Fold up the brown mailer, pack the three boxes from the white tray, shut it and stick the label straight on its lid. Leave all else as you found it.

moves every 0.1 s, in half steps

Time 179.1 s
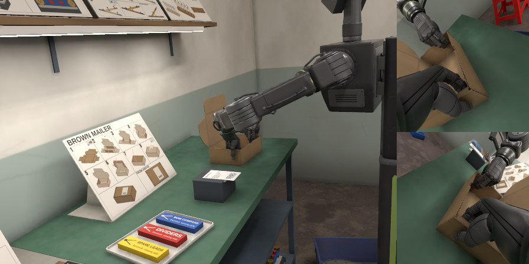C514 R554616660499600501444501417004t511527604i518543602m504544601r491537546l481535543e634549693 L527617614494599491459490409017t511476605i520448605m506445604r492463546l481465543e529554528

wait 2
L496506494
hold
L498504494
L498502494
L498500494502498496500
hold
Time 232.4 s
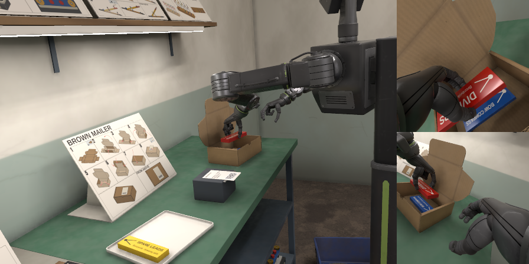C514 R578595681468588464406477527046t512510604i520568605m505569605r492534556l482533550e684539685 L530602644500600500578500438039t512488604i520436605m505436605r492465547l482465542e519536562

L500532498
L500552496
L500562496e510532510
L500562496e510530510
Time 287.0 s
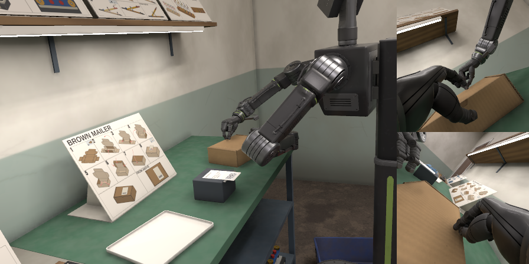C514 R523607654467586462440450438000t509541601i521539605m504547606r492535551l482534546e613542685 L553606626465565567547574452052t512491604i520430605m505424606r491466555l482467550e541581522

Rr500500501l500500501
Rt502501500 L502498498
hold
L502498498
Rt502501500
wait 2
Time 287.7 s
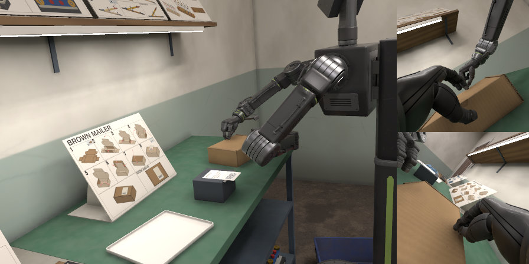C514 R523607654467586462440450438000t510541601i520539604m505547606r492535552l482534547e613542685 L554606626465565567547574452049t512492604i520430605m505429606r491466555l482467550e541581522

Rt503501501 L480502503496506494500
L462506508492510490500
Ri498498499 L449512516492510490500
L453518522
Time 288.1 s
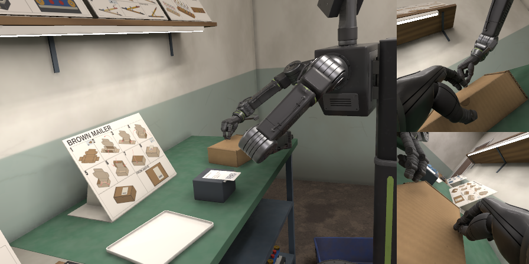C514 R524607654467586462440450438000t511542602i520539604m505547606r492535552l482534547e613542685 L549607627470569566548571448049t512492604i520430605m505429606r491466555l482467550e538578520

L467524518
L483526511e498500510
L496526504
L500524500
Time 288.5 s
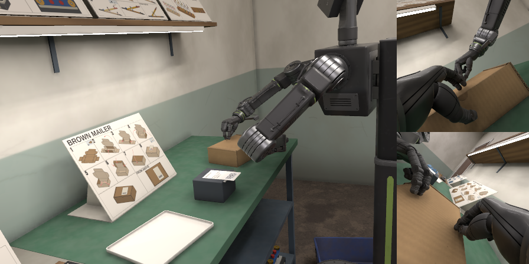C514 R524607654467586462440450438000t511542602i519540605m505548606r492535552l482534547e613542685 L545612630472570566548570447049t512492604i520430605m505429606r491466555l482467550e538578522

L500520498
L500514498
hold
Lm500503499r501500501
hold
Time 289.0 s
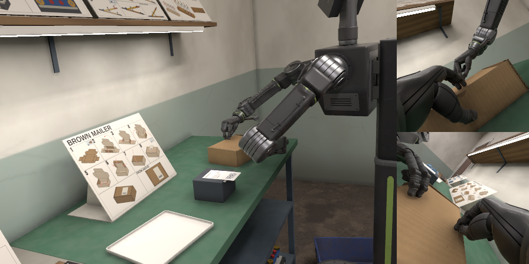C514 R524607654467586462440450438000t511542602i519540605m505548606r492535552l482534547e613542685 L545613629471569566548570447050t512492604i520430605m505427606r491466555l482467550e538579522

Lm500504499
Lm500505500
hold
R502500500 L500492494m500506500r500501502
R504484502 L505466486
R513466515502506494500 L507436476
R528446533505516488500t503501499 L511416471m500501500r499500500e479464473
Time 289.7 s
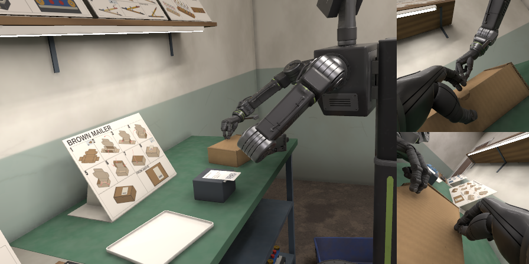C514 R524606655467587462440450438000t511541602i519540604m505547606r492535552l482534547e614541686 L545611628472570566548570447048t512492604i520430605m506432605r492467556l482467550e538577520

R551446561507530480500t503503498m500495497 L508422468t500495500i500505500m500505500r499500499
R572458588509542470500t503505498i499497499m500494497 L495444470t500490500
R585476608512548465500m500494497r500500499l500500499 L470466461504496502500t500495500i500505500m500505500
R589486614514552463500t503506498i499496498m500494497e573416526 L441478441506494504500t500496500i500505500m500504500
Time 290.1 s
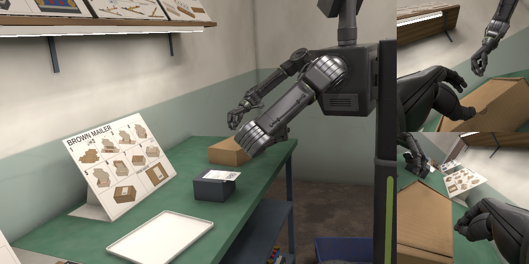C514 R534598668473593473422463450000t511541602i519539605m505547605r492535552l482534547e624527692 L545599623471569566548570447036t512485605i520434605m506437605r491467556l482467550e535571515

R579492604512548467500t503507497i499495498m500493497e559428515 L420484416508490506500t500497500i500505500
R564492581509538472500t503505498i499497498m500494497r500500498l500501498e542448508 L409486396510488508500t500499500i500501500m500501500
R543494554507524480500t502497501i500501500m500498499l501501498 L410488380510488508500t501493499i500502500m500503499r500499498l500500499
Ri500501501r500501498 L418492368510488508500t500499500i500501500m500501500r500499500l500501500
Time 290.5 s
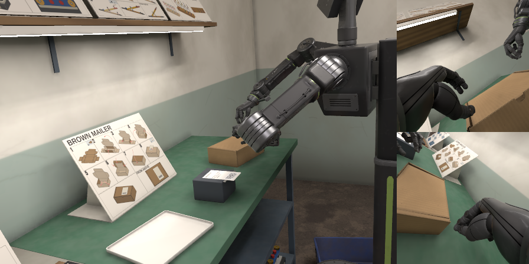C514 R545597682484597483408479468000t511541602i519539604m505547606r492535550l482534545e633517695 L531596608465565567549574454031t512482604i520438605m506440605r491467555l482467550e537561498

Rr500501500l501500500 L431494359510488508500t501495499i500504499m500503499r500500499l501500500
R504500504502502498500r500500501l500499501 L443494351512486511500t500501500i500501500m500499500r500500501
Ri501500500 L461492346512486511500
L479490343512486511500m500498501
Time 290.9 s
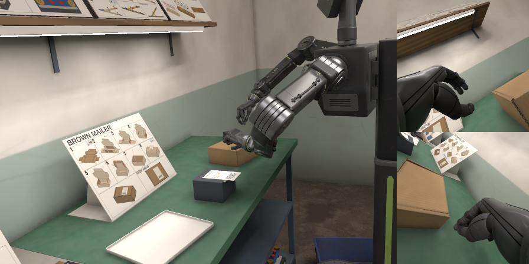C514 R546597684486598485406482470000t511540602i520540605m505547606r492535550l482534545e633516694 L520595584457559568548579462027t513480604i520440605m506441605r491466555l482467550e545548482

L497490346510486508500
Rt501498500 L511490352510486508500
L518490373510488508500
L521492401508492506500
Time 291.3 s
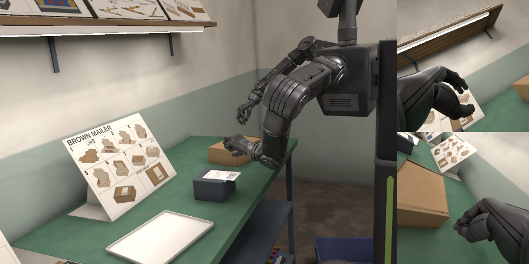C514 R546597684486598485406482470000t511540602i520539605m505547606r492535550l482534546e633516694 L519593562450554568547583469029t513481604i520440605m506440605r491466556l483467550e552534473

L517496435506494504500
L510498466
hold
hold
